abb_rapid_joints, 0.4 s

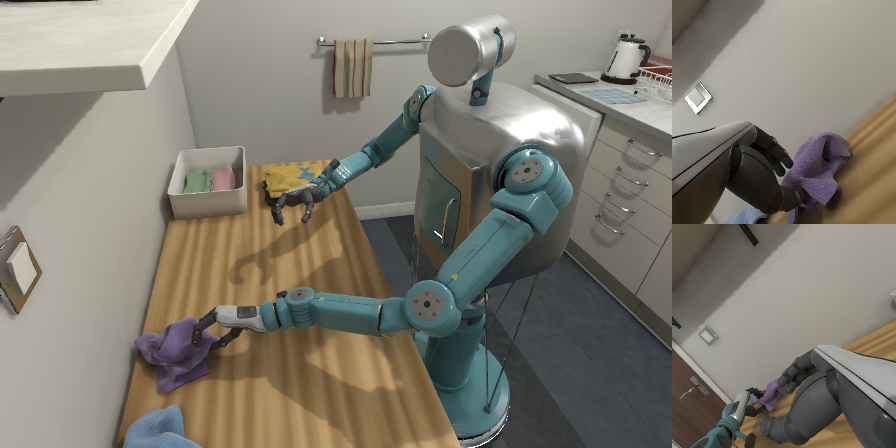R joints 22 44 -37 121 12 -20 115, 499 -81 181, 25 95 -18, 97 -26 0, 44, tips 15 17 124, 21 76 126, 4 77 125. L joints 56 21 -67 62 -41 -37 102, 731 162 53, 70 0 -72, -72 0 -70, 26, tips 15 -25 125, 21 -66 125, 4 -65 125. Torso joints 276. Base. Camera 604 815 772, -20 -80 -56, -97 24 0
T_ROB_R: MoveAbsJ [21.7,43.6,-37.5,121.1,11.9,-20.3,114.6], vmax, fine, tool0;
T_ROB_R: g_MoveTo 44.3;
T_ROB_R: Set_thumb [15.2,17.4,124.0];
T_ROB_R: Set_index [20.9,76.5,125.5];
T_ROB_R: Set_middle [4.3,76.8,125.1];
T_ROB_L: MoveAbsJ [56.2,20.5,-67.4,61.6,-41.3,-37.3,101.7], vmax, fine, tool0;
T_ROB_L: g_MoveTo 25.8;
T_ROB_L: Set_thumb [15.2,-24.5,124.6];
T_ROB_L: Set_index [21.2,-65.6,125.4];
T_ROB_L: Set_middle [4.1,-65.1,125.1];
Set_torso [276.2];
Set_base [0.0,0.0,0.0];

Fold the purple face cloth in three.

T_ROB_R: MoveAbsJ [21.6,43.6,-37.5,120.9,11.8,-20.2,114.6], vmax, fine, tool0;
T_ROB_R: g_MoveTo 44.0;
T_ROB_R: Set_thumb [15.3,17.2,124.0];
T_ROB_R: Set_index [20.9,76.2,125.1];
T_ROB_R: Set_middle [4.3,76.1,125.2];
T_ROB_L: MoveAbsJ [55.8,21.6,-68.0,64.1,-40.3,-38.7,100.9], vmax, fine, tool0;
T_ROB_L: g_MoveTo 10.9;
T_ROB_L: Set_thumb [15.3,-32.4,124.7];
T_ROB_L: Set_index [21.2,-57.5,125.5];
T_ROB_L: Set_middle [4.1,-57.0,125.2];
